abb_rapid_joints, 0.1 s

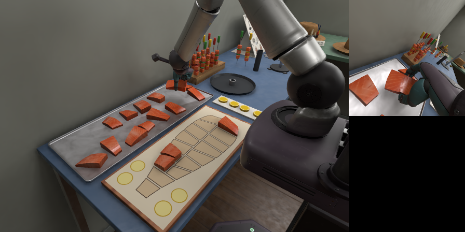R joints 0 48 -8 100 92 -32 -35, 598 -171 90, 19 -11 -97, 36 -92 18, 50, tips 15 15 125, 24 79 126, 6 80 125, -10 41 61, -21 40 55. Torso joints 778. Base. Camera 21 580 571, 51 -64 -57, -77 -63 2
MoveAbsJ [0.1,48.3,-8.1,100.1,92.1,-32.0,-34.9], vmax, fine, tool0;
g_MoveTo 50.1;
Set_thumb [14.7,14.6,124.7];
Set_index [23.9,79.3,125.5];
Set_middle [6.4,80.0,124.9];
Set_ring [-9.5,41.2,61.1];
Set_little [-21.5,40.0,55.3];
Set_torso [778.3];
Set_base [0.0,0.0,0.0];

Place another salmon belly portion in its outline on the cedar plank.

MoveAbsJ [-3.7,46.0,-14.0,110.3,59.1,-28.1,-10.8], vmax, fine, tool0;
g_MoveTo 35.3;
Set_thumb [14.9,18.9,124.5];
Set_index [23.8,76.7,124.7];
Set_middle [6.4,78.1,124.6];
Set_ring [-9.6,41.4,61.1];
Set_little [-21.3,40.0,55.3];
Set_base [-0.1,-0.1,0.0];
